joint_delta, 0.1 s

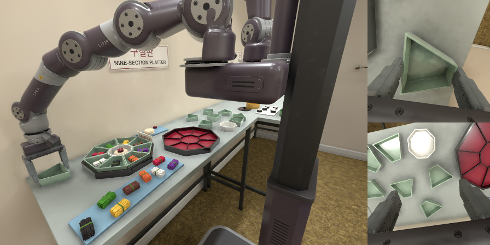R joints 26 8 25 130 0 17 -26, 285 -299 276, 0 0 -100, 0 100 0, 94. L joints 32 96 -2 37 0 48 -31, 518 478 36, 0 0 -100, -2 100 0, 80. Torso joints 904. Base. Camera -167 553 372, 61 -72 -33, -77 -63 -4

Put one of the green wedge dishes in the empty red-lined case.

L500496501504500500500495 B500500500
